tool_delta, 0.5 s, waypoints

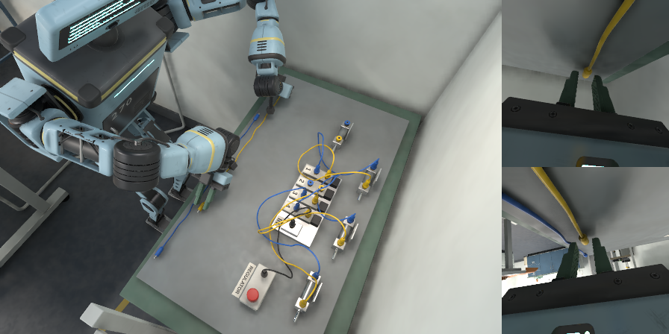R -166 903 415, -37 67 -65, 86 -1 -50, 23. L 118 903 909, 37 67 64, -87 -1 50, 23. Base. Camera 939, -1 86 52, 100 1 0

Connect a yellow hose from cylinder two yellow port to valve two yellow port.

R507500507499500499500 L506501508499500499500 B500500500
